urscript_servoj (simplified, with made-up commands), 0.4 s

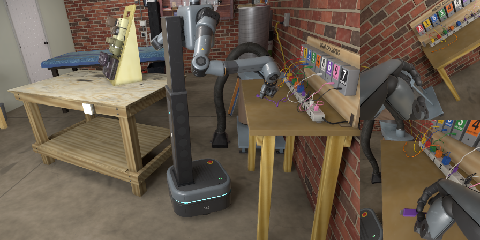R joints -29 36 18 114 79 -78 -31, 312 -383 945, -28 33 -90, 87 48 -9, 0, tips 17 36 107, 24 51 108, 6 45 63, -14 43 56. L joints -50 26 68 127 103 -89 -46, 180 522 1142, 9 -15 -99, -93 34 -13, 11, tips 17 -27 108, 26 -66 109, 6 -43 75, -13 -40 67. Torso joints 836. Base. Camera -414 -1648 1438, 17 90 -39, 97 -22 -8
right: servoj([-0.5124, 0.6240, 0.3184, 1.9839, 1.3704, -1.3675, -0.5325])
right: rq_move(255)
right: set_thumb([0.017, 0.036, 0.107])
right: set_index([0.024, 0.051, 0.108])
right: set_middle([0.006, 0.045, 0.063])
right: set_ring([-0.014, 0.043, 0.056])
left: servoj([-0.8719, 0.4539, 1.1809, 2.2238, 1.8017, -1.5601, -0.7994])
left: rq_move(225)
left: set_thumb([0.017, -0.027, 0.108])
left: set_index([0.026, -0.066, 0.109])
left: set_middle([0.006, -0.043, 0.075])
left: set_ring([-0.013, -0.040, 0.067])
set_torso([0.836])
set_base([0.000, 0.000, 0.0000])

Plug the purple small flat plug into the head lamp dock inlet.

right: servoj([-0.5516, 0.5314, 0.3559, 2.1033, 1.1797, -1.2325, -0.1137])
right: set_thumb([0.019, 0.042, 0.105])
right: set_index([0.024, 0.046, 0.105])
right: set_middle([0.006, 0.045, 0.064])
right: set_ring([-0.014, 0.043, 0.057])
left: set_thumb([0.017, -0.026, 0.108])
set_base([0.000, 0.000, -0.0001])
